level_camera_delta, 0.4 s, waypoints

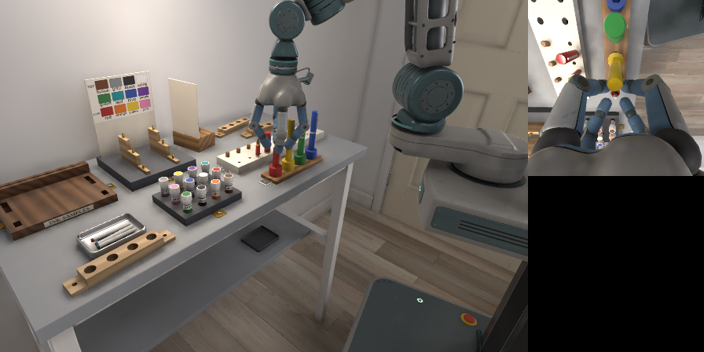R 45 312 737, 0 100 0, 4 0 -100, 27, tips 0 -23 158, 23 0 157, 0 23 158, -24 0 157. Base. Camera 408, 2 48 88, 100 -4 0

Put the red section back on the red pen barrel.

R492451513500500500497t500501500i499500500m500499500r502500500 B500500500
